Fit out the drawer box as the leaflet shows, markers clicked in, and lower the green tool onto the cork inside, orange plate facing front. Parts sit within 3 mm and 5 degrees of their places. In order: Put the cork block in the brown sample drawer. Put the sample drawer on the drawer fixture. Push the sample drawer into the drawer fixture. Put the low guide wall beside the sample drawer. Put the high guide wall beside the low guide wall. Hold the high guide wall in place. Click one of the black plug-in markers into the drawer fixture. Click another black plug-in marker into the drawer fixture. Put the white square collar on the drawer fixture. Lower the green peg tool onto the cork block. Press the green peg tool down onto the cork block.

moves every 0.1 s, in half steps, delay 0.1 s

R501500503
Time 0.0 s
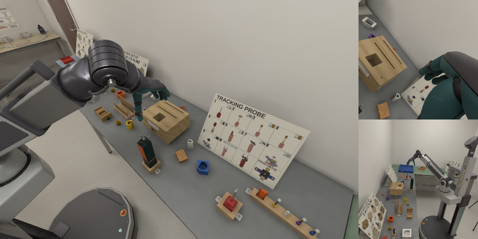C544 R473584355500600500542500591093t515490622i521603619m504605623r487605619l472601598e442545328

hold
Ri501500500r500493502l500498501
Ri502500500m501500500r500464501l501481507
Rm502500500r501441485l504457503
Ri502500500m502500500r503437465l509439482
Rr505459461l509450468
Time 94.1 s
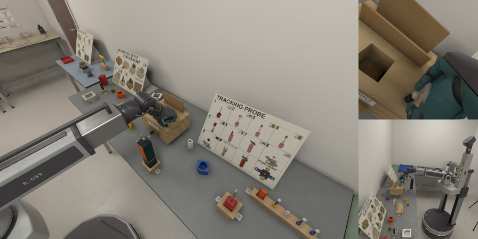C544 R477646394494600496569507572010t515529621i516573622m507534578r491530571l482531563e444595357

Ri499498501m500501503r500501503l500501502
Rm500501503r500501503l500501503
Ri500497500r500501503
Ri500497500m500501502r500501503
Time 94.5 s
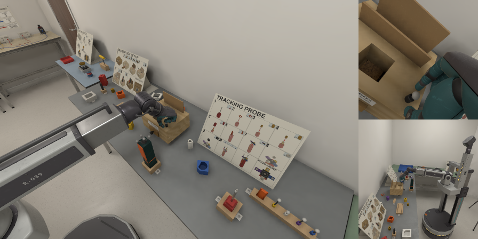C544 R477646394494600496569507572013t515526622i515572623m507536584r492531575l482532567e444595357

R502488501i500497500m500500502l501500502
R502470501i500498500l501500503
R498460503500496500500
R496456507501490498500
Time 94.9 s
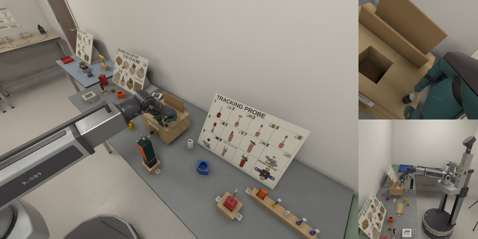C544 R477643394494600496569507572011t515527622i515569623m507536586r492532578l482532569e444593357

R494458513501484498500t500496500i500504500
R492466516501480498500t500493500i500507500
R492472516503482499500t500490500i500510500
R491478514503484499500t500489500i500511500
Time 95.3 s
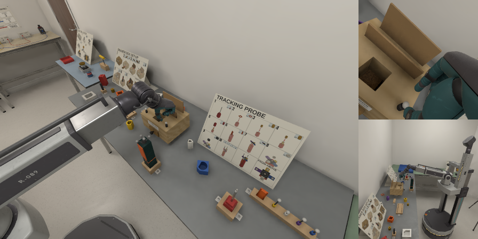C544 R476634396496600496561505579015t515524622i515571623m507536586r492532578l482532570e445586358

R495484511501490498500t500488500i500512499
R498494506500496500500t500488500i500512499
Rt500490500i500509499
hold
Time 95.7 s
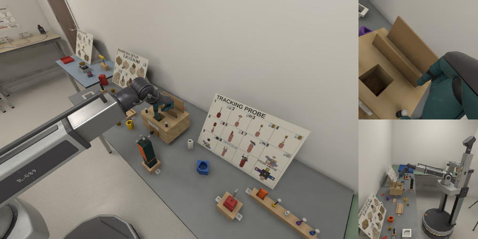C544 R474631398497600497554504584036t515510622i515585623m507536586r492532578l482532570e445583358

hold
B502502500
B506508500
R501500503 B512517501
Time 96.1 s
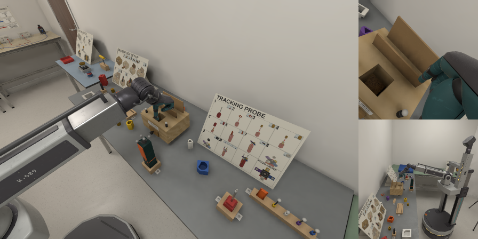C544 R474631398497600497554504584044t515504622i515591622m507536586r492532578l482532570e445583359

B518526501
B524533501
B529540501
B533546501
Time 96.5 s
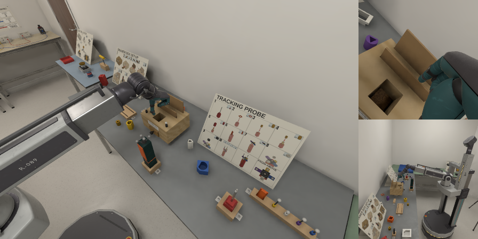C544 R468631409497600497554504584044t515504622i515591622m507536586r492532578l482532570e439583370

B536550501
B539553502
B540555502
B540556502
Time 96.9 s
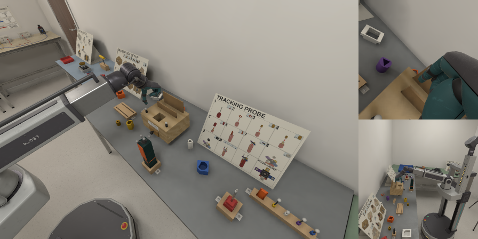C544 R454631432497600497554504584044t515504622i515591622m507536586r492532578l482532570e426583392

B539555501
B538553501
B535549501
B531543501
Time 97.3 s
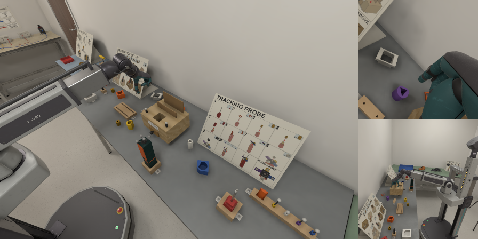C544 R439631458497600497554504584044t515504622i515591622m507536586r492532578l482532570e411583417

B527537501
B522530501
B516521501
B509513501
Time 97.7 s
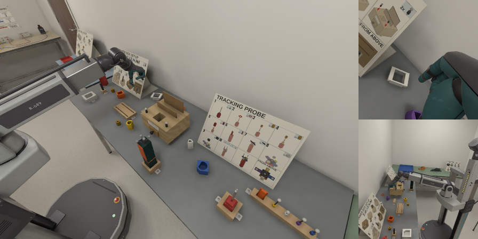C544 R428631476497600497553504584044t515504622i515591622m507536586r492532578l482532570e400583435

hold
hold
hold
hold
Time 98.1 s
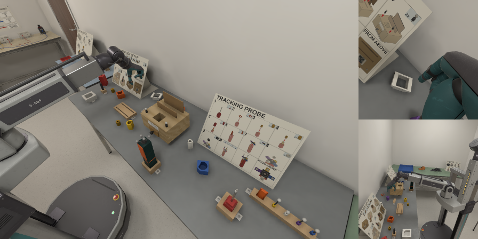C544 R426631479497600497553504585044t515504622i515591622m507536586r492532578l482532570e398583439

R510518514500496500500
R523536527501492498500
R534552540501488498500
R538562548501486498500
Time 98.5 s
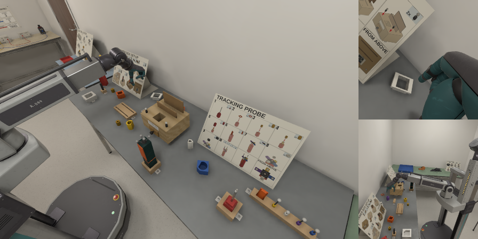C544 R429635481497600497551504586044t515504622i515591622m507536586r492532578l482532570e401586441

R544570554503484499500
R547574556504482498500
R550576555502482497500
R547574553502484497500
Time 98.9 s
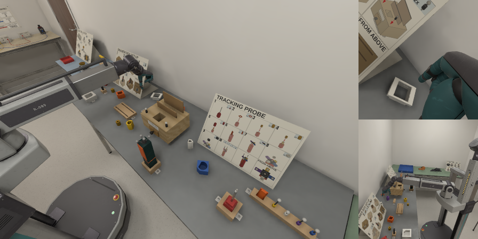C544 R437649492498600498540503592044t515504622i515591622m507536586r492532578l482532570e412598450

R540566549504486498500
R534556543503488499500
R529544533503490499500
R522534526503492499500
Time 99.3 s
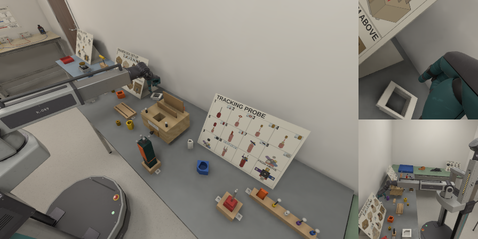C544 R446663503499600499530501595044t515504622i515591622m507536586r492532578l482532570e423611459

R512520515
hold
hold
hold
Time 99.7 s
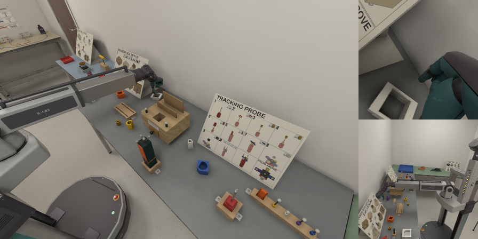C544 R449668506500600500526500596044t515504622i515591622m507536586r492532578l482532570e427615462

hold
hold
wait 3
R494518498498500499500t500503500i500497500
R490538496t500505500i500495501r500499499l500500499
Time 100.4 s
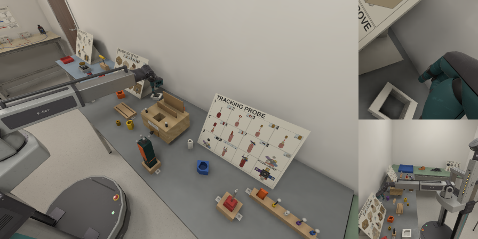C544 R449668506500600500526500596044t515504622i515591622m507536586r492532578l482532570e427615462

R492548497t500501500i500499500r500499500l500500501
R496548500t500501500i500499500
R497540501i500501500l500500501
R497530501
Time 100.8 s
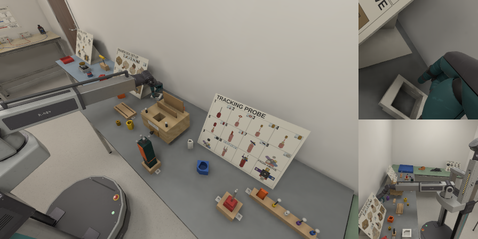C544 R448678506500600499526501596040t515507622i515588622m507536586r492531579l482532571e425623462

R500516500
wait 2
Rt500501500i500498500
Rt500504500i500495501
Rt500508500i500492500
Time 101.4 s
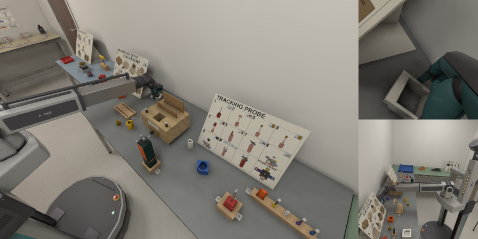C544 R447681506500600499526501596040t515507622i515588622m507536586r492531579l482532571e425627462

Rt500510500i500491500
hold
Rt500499500r500500499
Rt501506499i501488500m500499497r500499497l501500497
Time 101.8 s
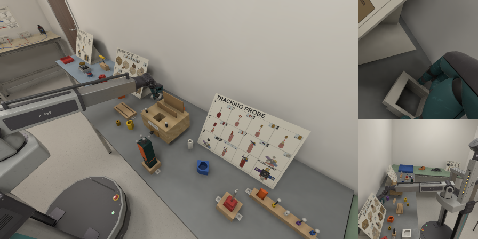C544 R447681506500600499526501596032t515513622i515582623m507536586r492531579l482532571e425627462

Rt501513498i502481499m500498496r500499496l502499496
Rt501517498i502482499m500498496r500499496
Rt501521497i502479498m500498496r500499496l502499496
Rt501521496m500498496r500499496l501499496
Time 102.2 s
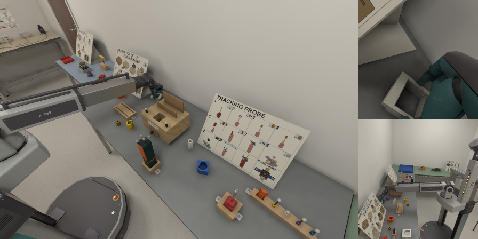C544 R447681506500600499526501596031t516511622i516579623m507534583r492530576l483531567e425627462

Rm500499496r500499496
Rt501519496m500499496r500499496l501499496
R499496502m500499496r500499496l501500496
R500478500501502498500i501478497m500499496r500499496
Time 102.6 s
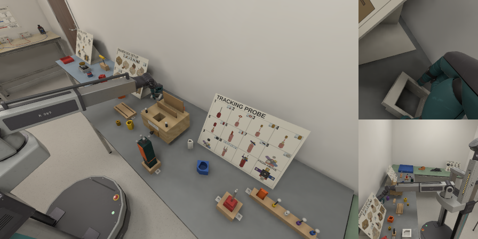C544 R447681506500600499526501596029t515512622i516579623m507533578r492529572l483530563e425627462

R500456493501504498500m500499496r500499496
R499436478501508498500m500500496r500499496l500500498
R499426461499512497500
R497424441499514497500
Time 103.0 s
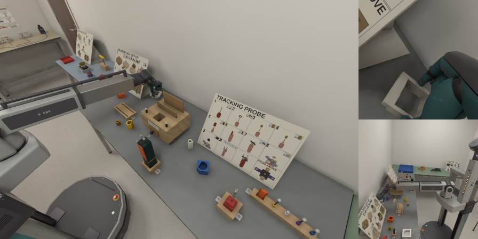C544 R447673504501600500529500596028t516512622i515579623m507532574r492528568l484530559e424619460

R498428425501514498500m500500497r500500497l500501499
R500432417501514498500
R501436416501514498500
R504440412499514497500
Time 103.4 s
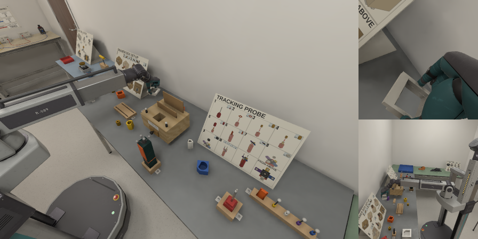C544 R447657489503600501539498592029t516512622i515579623m507532570r492528565l483531557e419606446

R505442411499514497500
R506446409499514497500
R509446407499512497500
R511448408499512497500
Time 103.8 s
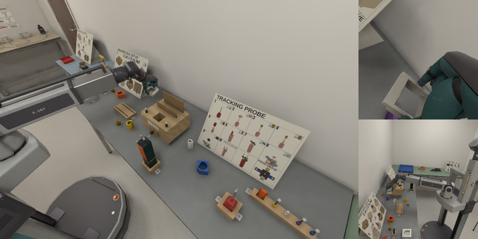C544 R448644469506600501549496587029t516512622i515579623m507532570r492528565l483531556e414596429

R514452407501512498500
R515456405500512500500
R519460403498512499500
R524470402499512497500
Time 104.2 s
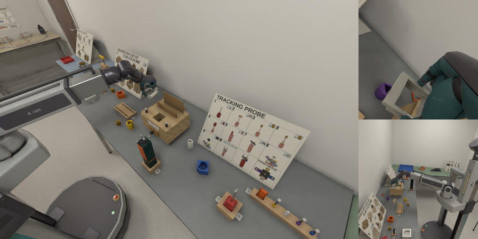C544 R451634449507600502556495582029t516512622i515579623m507532570r492528565l483531556e413588412

R530484401499512497500
R534504405498510499500t500519497r500501498
R534522413498510499500
R532536430498508499500
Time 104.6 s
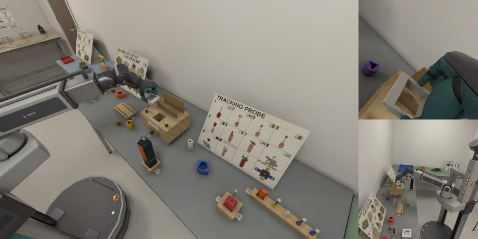C544 R457630428509600501563493577029t516512622i515579623m507532570r492528565l483531556e414585395

R529542447499508497500
R525542461499508497500
R518536471
R509522486498502499500
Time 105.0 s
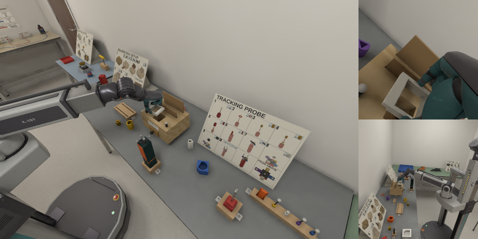C544 R463638415510599501567492573029t515512622i515579623m507532570r492528564l483531556e418592385

R502508497
hold
R501500503
hold
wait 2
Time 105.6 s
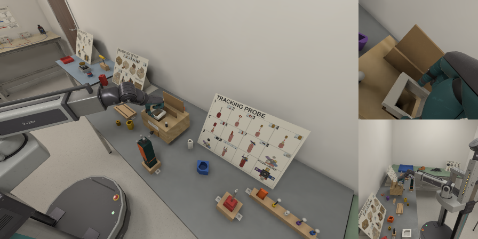C544 R464641413511599500568493573029t515512622i515579623m507532570r492528564l483531556e419594384

R500500504
hold
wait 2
R502502504499500502500
R504506505
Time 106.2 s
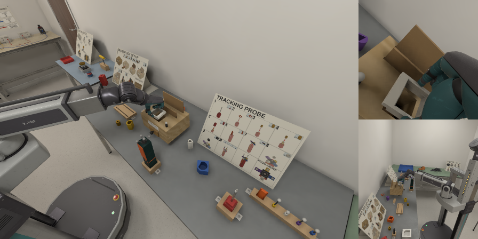C544 R464641413510599500568493573029t515512622i515579623m507532570r492528564l483531556e419594384

R507508504498502503500
R507510504
R506510506500500504500
R504510505
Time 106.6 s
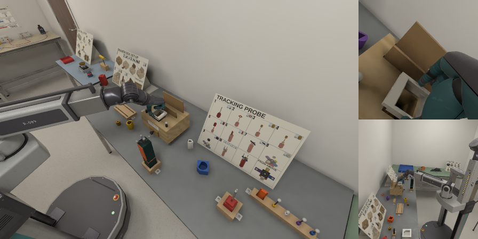C544 R465643414508600499569495572029t515512622i515579623m507532570r492528564l483531556e420595385

R501510503
R496508502t500519496
R493504503
R494502501
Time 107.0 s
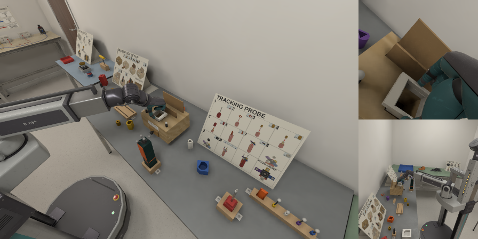C544 R465645414507600499569496572029t515512622i515579623m507532570r492528564l483531556e421597385

R499504502499500502500
R502506501500500504500
R503510502500500507500
R505510503499500509500
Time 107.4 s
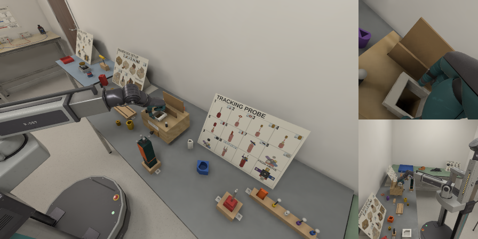C544 R465646414505600499569497572029t515512622i514579623m507532570r492528564l483531556e421597385

R506510502498500511500
R506510502500500512500
R503508502
hold
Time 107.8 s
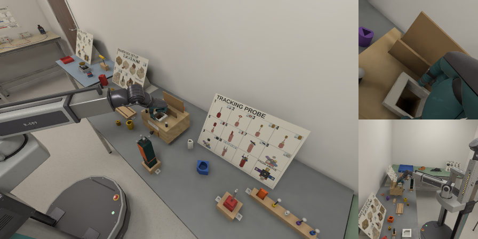C544 R466649414497600499569502572029t515512622i515579623m507532570r492528564l483531556e426598386

hold
Rt500516497i503482498
Rt500507499i501492500
Rt500499500i499500500r500500501
Ri499501500r500500501
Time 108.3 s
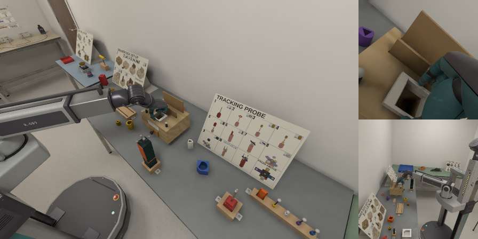C544 R466649414497600499569502572029t515512622i515580623m507532570r492528564l483531556e426598386

Rt500499500r500500499
Rt500499500i501500500r500500499
Rt500498500i500502500
Rt500494499i500507499m500500504r500500503l500500502
Rt500493499i500508499m500502509r500499505l500500506
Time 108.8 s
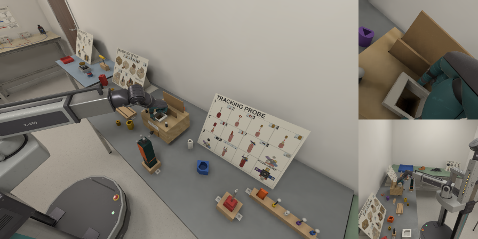C544 R466649414497600499569502572033t515510623i515582623m507532570r493528564l483531556e426598386

Rt500497499i500506499m500501511r499502509l500499508
Ri500502500m500502510r499501506l499501507
Rt500502500m499503508r499501504l500500504
Rm499503506r499501503l500501502
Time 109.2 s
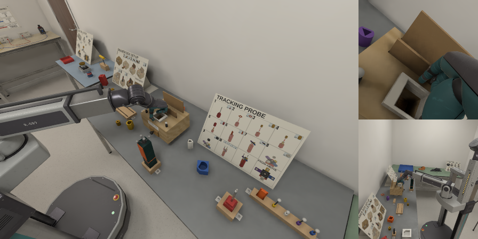C544 R466649414497600499569502572042t515504621i515590622m507533580r492529572l483530564e426598386

Rr500501503l500501502
Rm500501502r500501503l500501502
Rr500501503l500501502
Rl500501504
hold
Rl500500503
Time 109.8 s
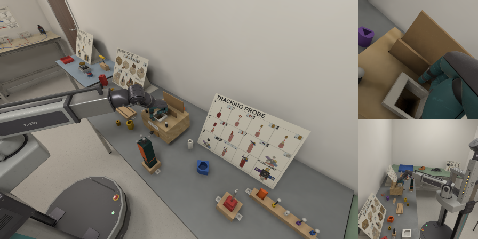C544 R466649414497600499569502572042t515506622i515589622m506536586r491531578l482532569e426598386

hold
R499484502500502500500l500500501
R498464499500504500500i500499500
R497460486500512500500t500503500i500497500
R497466472500524500500i500496501r500500499
